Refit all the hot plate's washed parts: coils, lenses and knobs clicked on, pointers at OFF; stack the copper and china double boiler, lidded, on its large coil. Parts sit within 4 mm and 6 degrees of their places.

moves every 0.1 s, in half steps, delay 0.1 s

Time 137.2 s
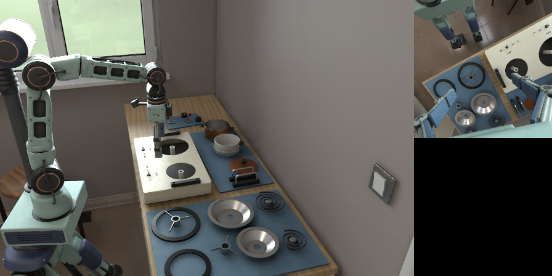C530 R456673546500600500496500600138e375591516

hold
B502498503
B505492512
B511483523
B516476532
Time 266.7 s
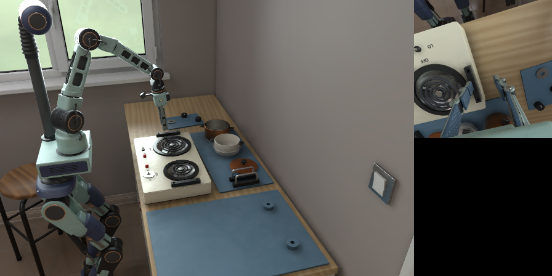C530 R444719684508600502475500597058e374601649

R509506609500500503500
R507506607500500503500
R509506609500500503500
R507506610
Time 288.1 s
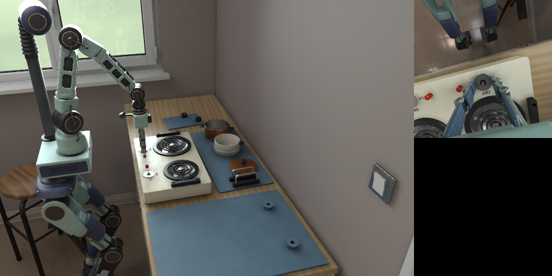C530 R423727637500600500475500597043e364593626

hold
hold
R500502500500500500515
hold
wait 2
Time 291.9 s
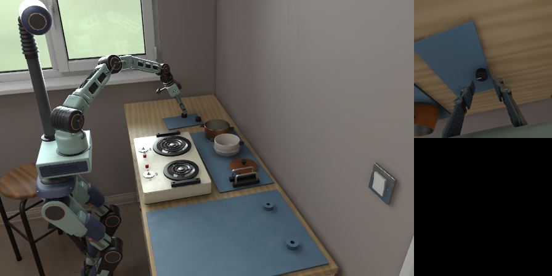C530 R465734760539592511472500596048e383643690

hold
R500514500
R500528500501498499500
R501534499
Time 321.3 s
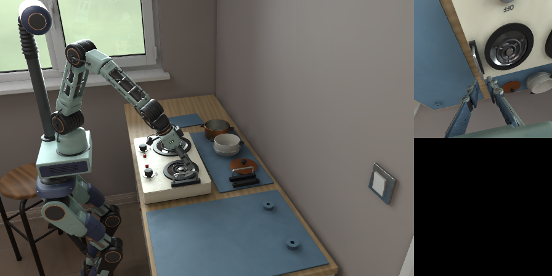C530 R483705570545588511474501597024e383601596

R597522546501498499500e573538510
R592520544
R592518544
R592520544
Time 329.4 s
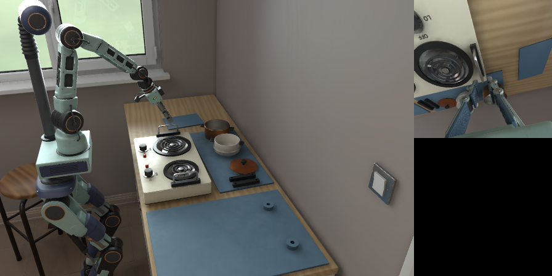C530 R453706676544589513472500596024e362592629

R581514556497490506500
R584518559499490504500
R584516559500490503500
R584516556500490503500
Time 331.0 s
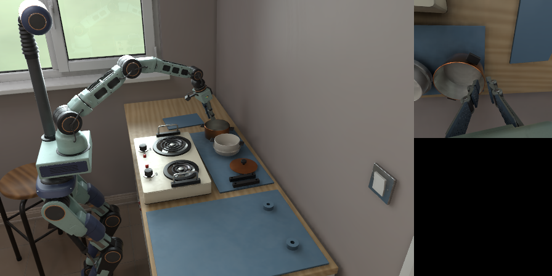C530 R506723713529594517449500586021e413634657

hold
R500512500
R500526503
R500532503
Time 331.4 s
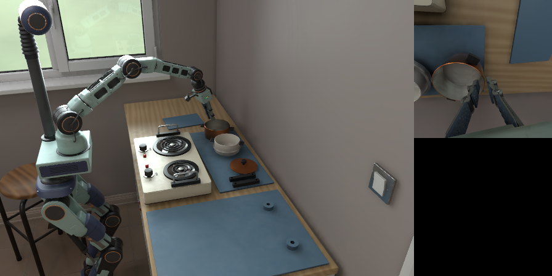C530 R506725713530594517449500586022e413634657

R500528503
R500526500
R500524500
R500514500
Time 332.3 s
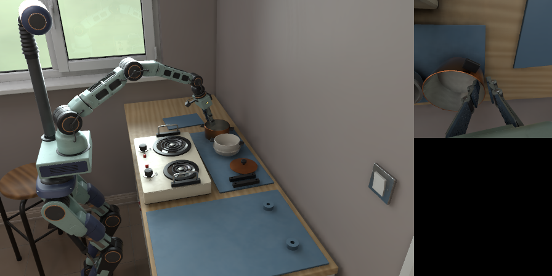C530 R506732713530594517449500586020e414638658

hold
hold
hold
hold
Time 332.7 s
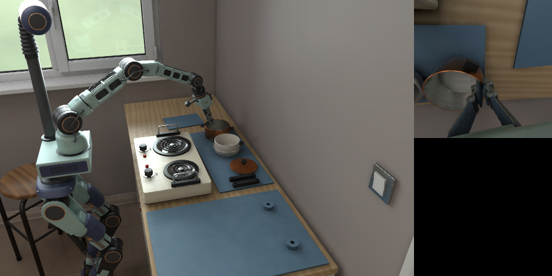C530 R506732713530594517449500586004e414638658

hold
R501480499501504501500
R500456497501508501500
R495426487500518500500
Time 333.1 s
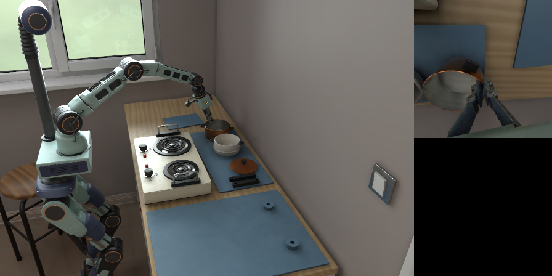C530 R506731713529594517450500587004e414637658

R484408479497528497500
R469408463497534497500
R457420447499536499500
R448438430499534499500
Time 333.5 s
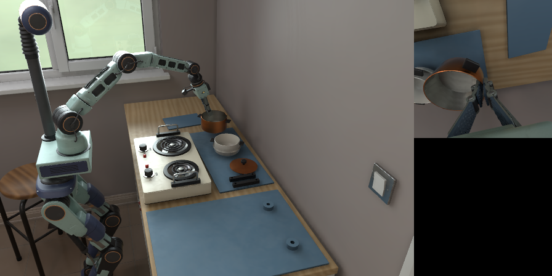C530 R503714709532594512468499595004e406627658

R442450422497532500500
R437460418497532500500
R436462416497532500500
R436462416496532502500
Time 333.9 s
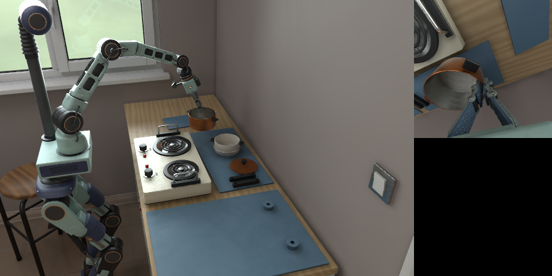C530 R491703692535594504493499600004e392611652

R437462418497532503500
R439468419499532501500
R439478419497534500500
R443498429496536502500
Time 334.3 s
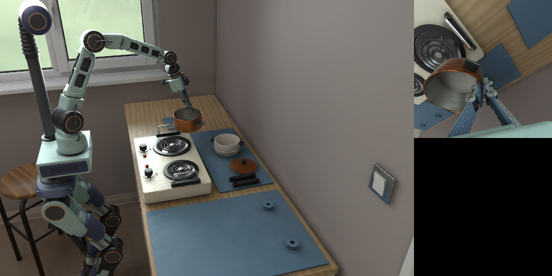C530 R477696674534594496517498599004e378600644

R457524444496536502500
R470552459496536502500
R479568475499532501500
R488562489499522501500
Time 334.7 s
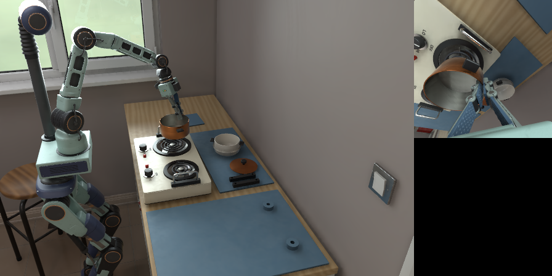C530 R467700661531594486543499590004e372598641

R496544496497512500500
R499522499
hold
hold
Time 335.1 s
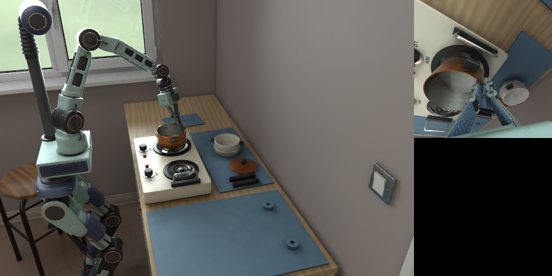C530 R466711660529594482553499585004e375600646

R500496500499500501500
hold
R499502499497500503500
R499508499494500503500
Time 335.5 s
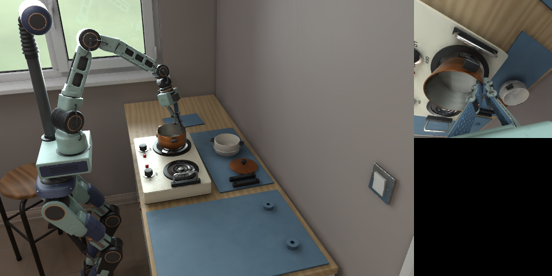C530 R466711660529594482553499585004e375600646

R500512500494500503500
R500510500
R499506499
hold
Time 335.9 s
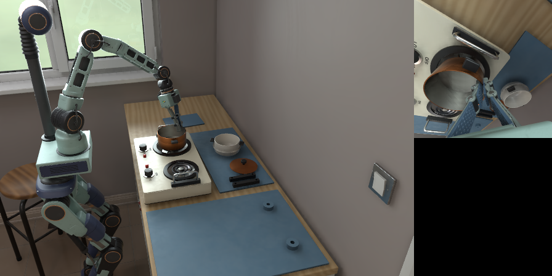C530 R466713660528594481553502585004e377602648

hold
hold
R500500500500500500514
hold
hold
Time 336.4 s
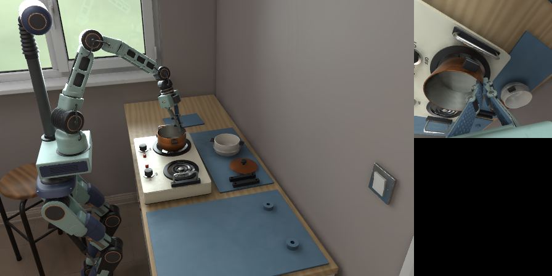C530 R466714660528594481553502585006e377602648

hold
R500490500
R499470499
R503450500500496500500
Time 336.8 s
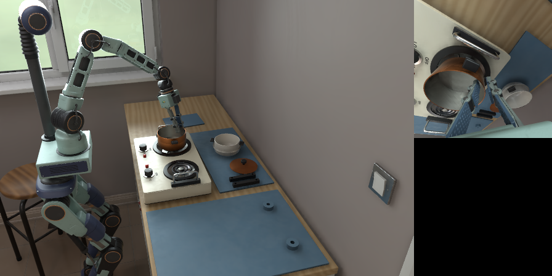C530 R466713660528594481553502585020e377601648

R510438504500490500500
R536456508500482500503
R570490516500472500503
R596518520500468500500
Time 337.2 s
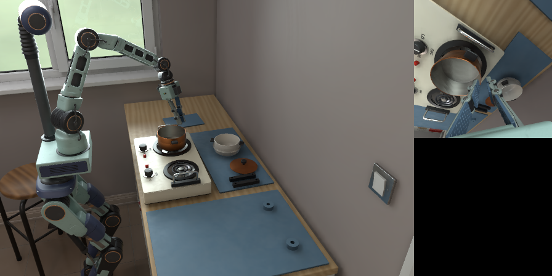C530 R469702661529594483546502589020e375599644

R604530523501468499500
R604532523501468499500
R604532523501468499500
R606532524503468497500
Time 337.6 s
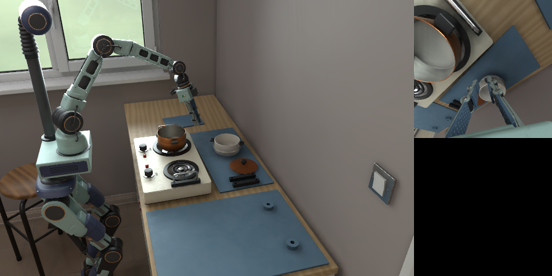C530 R491707665532594490524502597023e391608647

R609534524503468497500
R603534524503468497500
R594538522504468498500
R573540516503474497500
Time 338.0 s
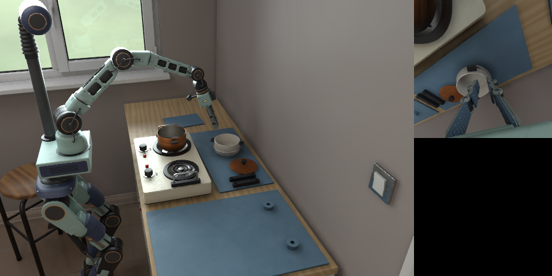C530 R514714671533594499500501600023e410623647

R539544508501484499500
R512534505501490499500
R503516503
hold
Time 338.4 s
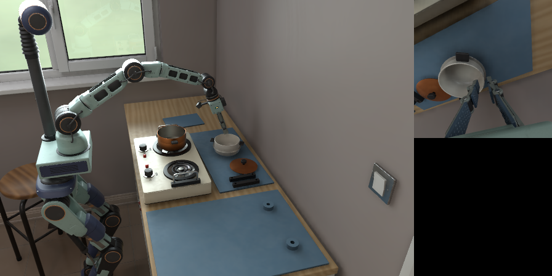C530 R524722673533594505486500599023e419635644

hold
R499498501
R499506501
R500518503
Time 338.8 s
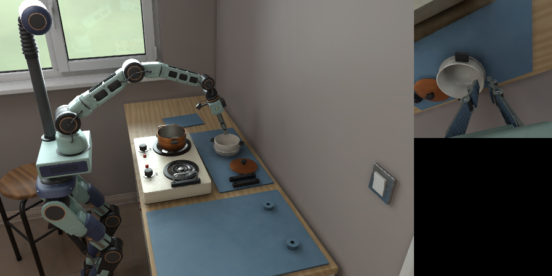C530 R524723673533594505486500599023e419634644

R499526504500498500500
R499528504
R499526501
R500526500
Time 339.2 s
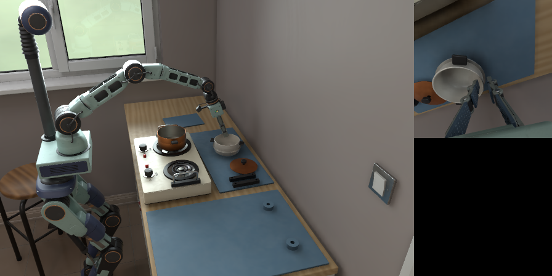C530 R523728674533594505485500599023e420637645

R500518500
hold
hold
R500500500501500499477
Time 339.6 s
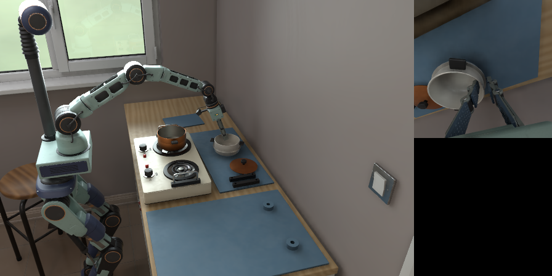C530 R523731674533594505485500599023e421637645

hold
R501500499500500500500
hold
hold
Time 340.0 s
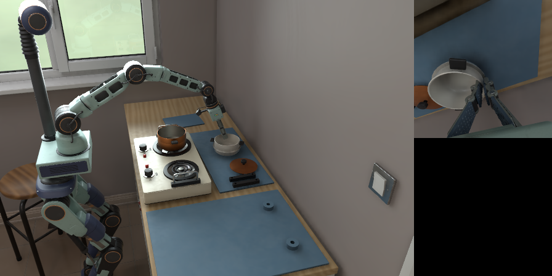C530 R524731674534594506485499599005e421637645

hold
hold
hold
hold
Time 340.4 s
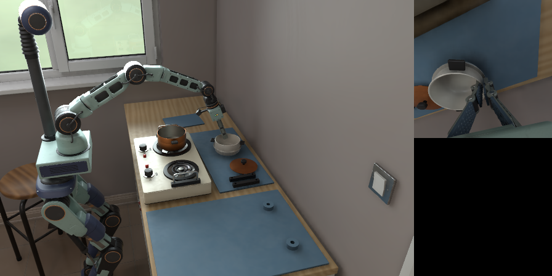C530 R524732674534594506485499599004e421637645

hold
R500498497
hold
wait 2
R500478500497504500500
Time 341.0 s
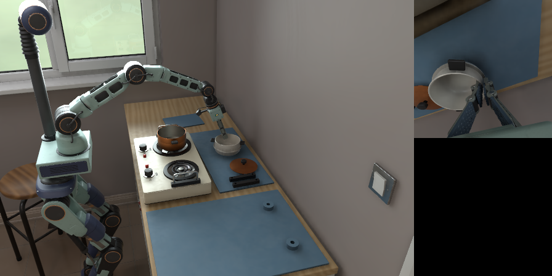C530 R524732673534594506485499599004e421637644

R500456500497510500500
R497430500499518499500
R491414498499528499500
R483408495499534499500
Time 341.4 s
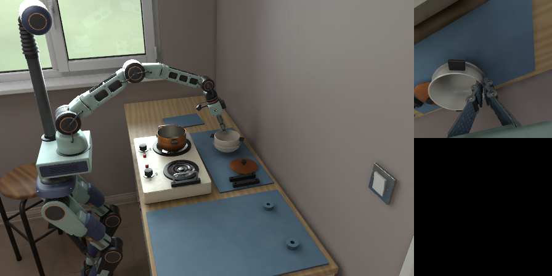C530 R523724673534594503493499600004e419635646

R474416493500534500500
R466424487500534500500
R455432483499534499500
R444440481499536499500
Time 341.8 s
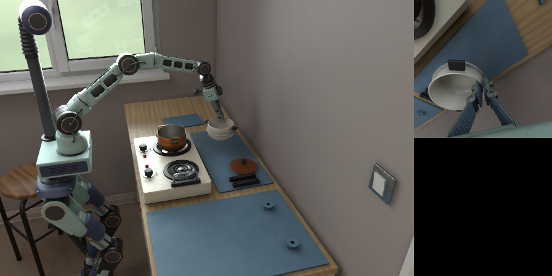C530 R518705671533594495519499598004e412627649

R434448477499536501500
R425458475499534501500
R417466472499534501500
R405472470496536502500
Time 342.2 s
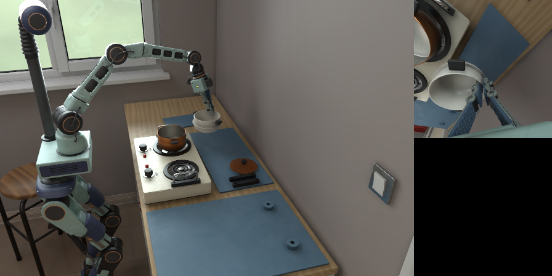C530 R504694666531594487545498589004e400615650

R402476467497536503500
R402478467499536501500
R404482468499534501500
R417498475497534503500
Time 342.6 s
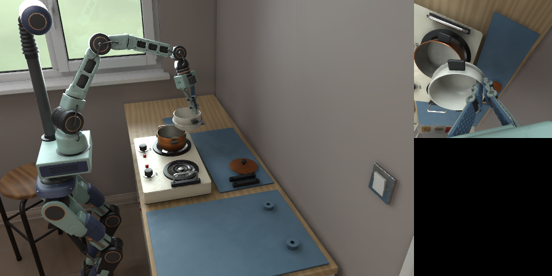C530 R484689659527594479567498574004e384604648

R437514480497532503500
R467528489497522503500
R488532495499512501500
R497522500
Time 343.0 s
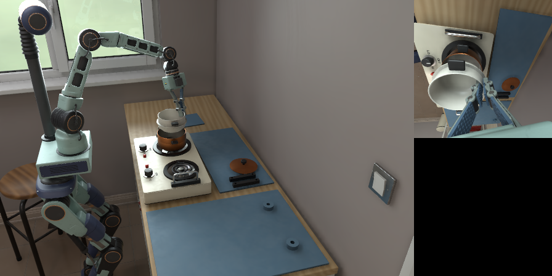C530 R470691655521594473582498558004e376601646

hold
R497498500
hold
R500498500497500503500
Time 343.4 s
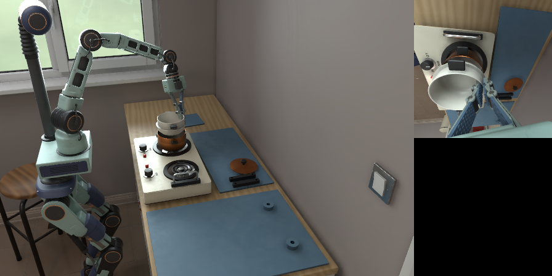C530 R470694655520594473583498556004e377601647

R500498500
R500502500e500502508
R499510499e499502507
R497516497e500504506
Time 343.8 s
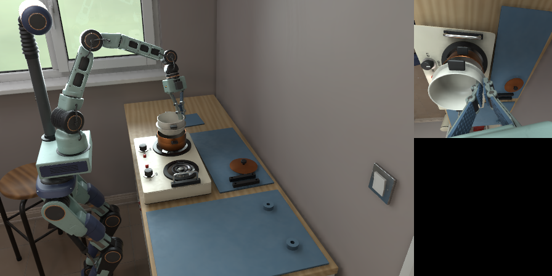C530 R470694655520594472583499556004e377602648

R499518499e503504506
R499518501e505504507
R499524501e506506508
R499528499e506508508
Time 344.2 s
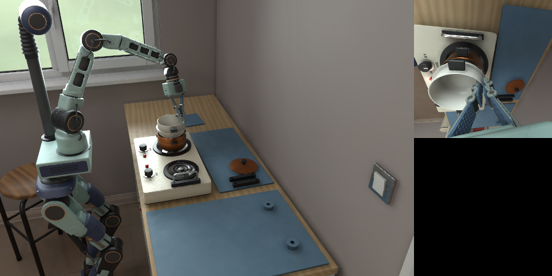C530 R470699655520594472583499556004e378602649

R500528500e507506510
R500520500e506504508
Re503502503
hold
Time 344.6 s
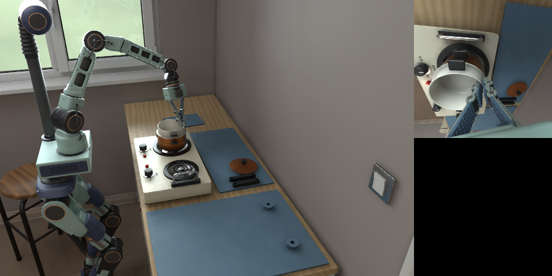C530 R470705655520594472583499556004e379603651

hold
hold
R499502499501500501514
hold
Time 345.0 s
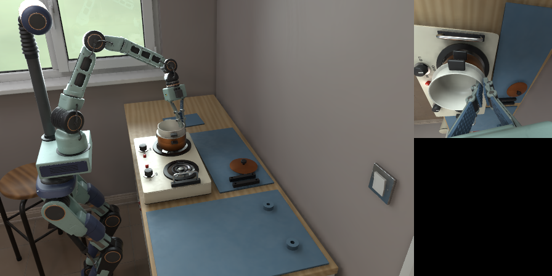C530 R470705655520594472583499556005e379603651

hold
hold
R500490500
R500472500
